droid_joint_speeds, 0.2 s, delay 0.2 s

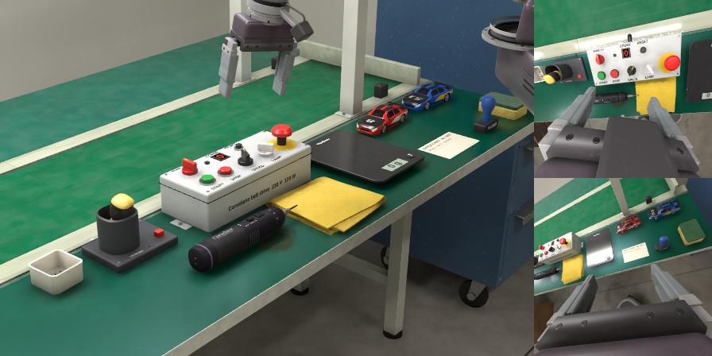R joints -18 -1 58 105 -55 -30 -140, 400 22 1033, 39 56 -73, 66 -72 -20, 94. L joints 61 33 21 98 -6 18 -31, 262 573 981, 6 17 -98, 43 -89 -13, 94. Torso joints 802. Camera -1101 650 1459, 90 -7 -43, -7 -100 0

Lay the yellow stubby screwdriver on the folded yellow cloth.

[0.00, 0.00, 0.00, 0.00, 0.00, 0.00, 0.00, 0.00, 0.51, 0.35, -0.01, -0.16, 0.35, -0.63, -0.08, 0.00, 0.000]
